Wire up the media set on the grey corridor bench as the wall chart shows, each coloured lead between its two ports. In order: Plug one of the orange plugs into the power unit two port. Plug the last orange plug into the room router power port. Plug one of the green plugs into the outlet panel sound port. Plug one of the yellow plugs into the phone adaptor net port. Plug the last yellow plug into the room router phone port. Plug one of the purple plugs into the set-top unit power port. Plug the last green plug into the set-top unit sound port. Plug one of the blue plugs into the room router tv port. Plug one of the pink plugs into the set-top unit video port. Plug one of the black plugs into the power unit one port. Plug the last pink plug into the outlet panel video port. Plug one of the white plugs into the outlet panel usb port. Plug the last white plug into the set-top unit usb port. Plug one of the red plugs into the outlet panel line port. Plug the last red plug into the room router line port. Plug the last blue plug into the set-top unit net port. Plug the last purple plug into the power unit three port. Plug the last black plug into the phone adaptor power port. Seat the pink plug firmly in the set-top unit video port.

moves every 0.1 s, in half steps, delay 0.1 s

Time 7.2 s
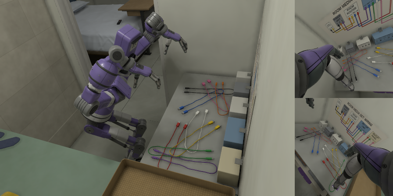C538 R472660479500600500600500495096t515488623i521606624m504606625r487607622e398663459 L515658553500600500400500505096t515512623i521394624m504394625r487393622e482654615

hold
R500494500 L500494500
R497482499e501486497 L497482499e496484500
R496468500e500470496 L496466500e494468499
R496454500e499456498 L496452500e492458498
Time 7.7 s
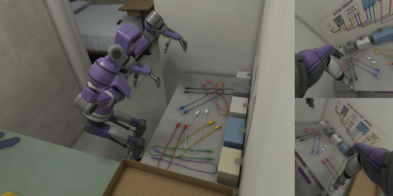C538 R472657479500600500600500495096t515488623i521606624m504606625r487607622e399662459 L514656552500600500400500505096t515512623i521394624m504394625r487393622e482652614

R498446501e498448504 L500444500e487454491
R500446500499500498500e498448504 L500446500499500498500e489456493
R502454499e497454502 L500454500e492460495
R502458499e498456501 L500458500e493462497
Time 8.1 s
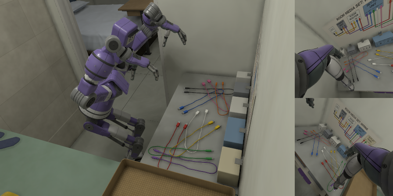C538 R471645479501600500600499495096t515488623i521606624m504606625r487607622e398649459 L514643553501600500400501505096t515512623i521394624m504394625r487393622e479641613

R500460500e498458501 L502462499e495462496
R501458502e498456501 L502460499e494462494
R503460501e500458500 L502460499e494464494
R503464501501500502500e500460500 L503464501e497464495
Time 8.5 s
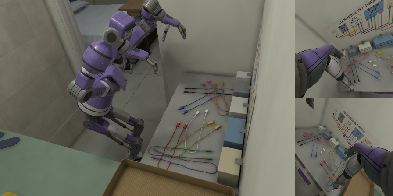C538 R471636479501600499600499495096t515488623i521606624m504606625r487607622e398640460 L514635552501600500400501505096t515512623i521394624m504394625r487393622e478633612

R502474499e500468493 L503476501501500502500e502470503
R502490499 L503490501e504484502
L503500501
R502502499
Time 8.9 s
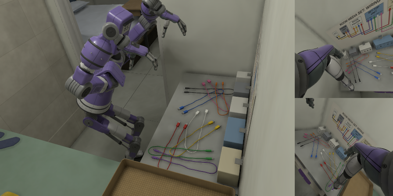C538 R472634479500600500600500495096t515488623i521606624m504606625r487607622e398637459 L515632553500600500400500505096t515512623i521394624m504394625r487393622e479630612

hold
hold
B501501499
B508504490
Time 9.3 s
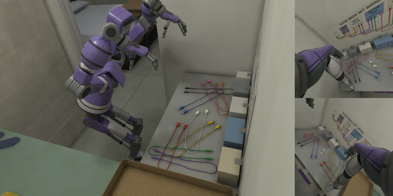C538 R472633478500600500600500495096t515488623i521606624m504606625r487607622e398636459 L515632553500600500400500505096t515512623i521394624m504394625r487393622e479630612

B520510476
B535517459
B546522447
B553525438
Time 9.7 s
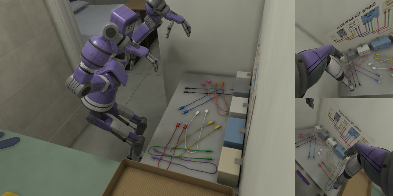C538 R474633476500600500599500485096t515488623i521606624m504606625r487607622e399636464 L525632546500600500401500515096t515512623i521394624m504394625r487393622e495630609

B556527434
B554525437
B548523444
B537518456
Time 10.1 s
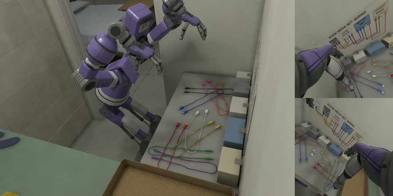C538 R480633473500600500594500467096t515488623i521606624m504606625r487607622e403636474 L542632532500600500406500533096t515512623i521394624m504394625r487393622e523630599

B526513469
B512506485
hold
hold
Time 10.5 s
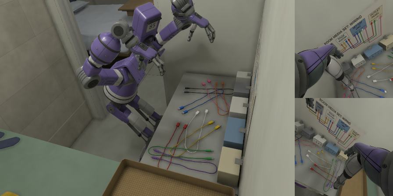C538 R481633471500600500592500462096t515488623i521606624m504606625r487607622e404636477 L546632526500600500408499538096t515512623i521394624m504394625r487393622e531630594

hold
hold
hold
hold
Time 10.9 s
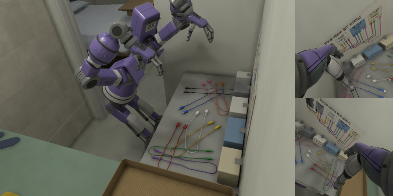C538 R480633471500600500592500462096t515488623i521606624m504606625r487607622e404636477 L545632526500600500408500538096t515512623i521394624m504394625r487393622e531630595

hold
hold
hold
E501501
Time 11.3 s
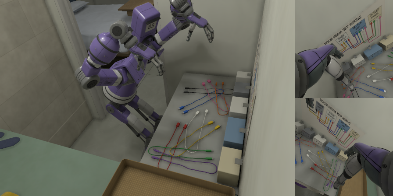C538 R480633471500600500592500462096t515488623i521606624m504606625r487607622e404636477 L545632526500600500408500538096t515512623i521394624m504394625r487393622e531630595

E516512
E544532
E576555
E596570
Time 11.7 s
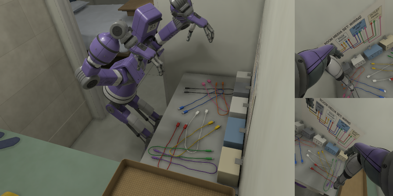C538 R480633471500600500592500462096t515488623i521606624m504606625r487607622e404636477 L545632526500600500408500538096t515512623i521394624m504394625r487393622e531630595

E596570
E574554
hold
hold
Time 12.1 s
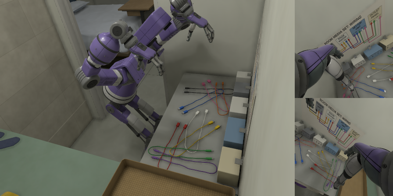C538 R480633471500600500592500462096t515488623i521606624m504606625r487607622e404636477 L545632526500600500408500538096t515512623i521394624m504394625r487393622e531630595

hold
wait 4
Rm500499500
Ri498500500m500485500r500492501
Ri496500500m500453485r500462496
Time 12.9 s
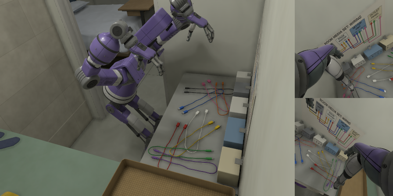C538 R480633471500600500592500462096t515488623i521606624m504606625r487607622e404636477 L545632526500600500408500538096t515512623i521394624m504394625r487393622e531630595

Ri495500500m501444465r502437471
Ri496500500m502456453r502445450
Rm502481463r503470453
Rr501494471
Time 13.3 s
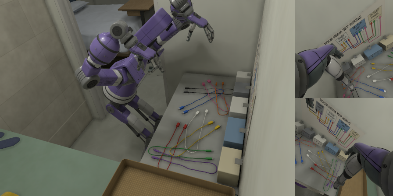C538 R480633471500600500592500462073t515488623i516605624m505546586r489541585e404636477 L545632526500600500408500538096t515512623i521394624m504394625r487393622e531630595

Rr500500490
Rr500501495
R499502498m500500499
R499506492502502499500
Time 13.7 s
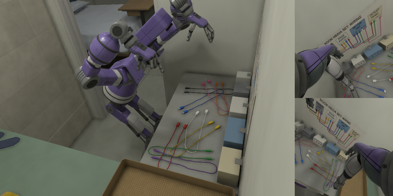C538 R480633471500600500592500462072t515488623i515605624m506544575r490540567e404636477 L545632526500600500408500538096t515512623i521394624m504394625r487393622e531630595

R498516479506504498500
R497530462511508495500
R501546450513510495500e495550472
R505562439517512493500e497564467
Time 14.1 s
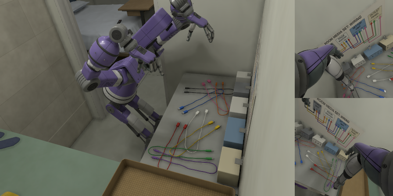C538 R480638466502600505591500458072t515488623i515605624m506544574r490540566e403643472 L545632526500600500408500538096t515512623i521394624m504394625r487393622e531630595

R514574440518512492500e505576461
R525588442521512493500e516588456
R544602449522508495500e529594455
R563608465520504496500e545594457
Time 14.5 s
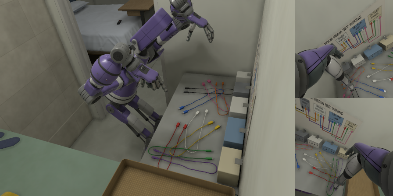C538 R484654454509598519587502451072t515488623i515605624m506544574r490540566e407661464 L545632526500600500408500538096t515512623i521394624m504394625r487393622e531630595

R583612485518500497500e563598458
R601610508517496499500e580596464 Le501500502
R617602531513490499500e594586471
R625582556506486500500e603572481
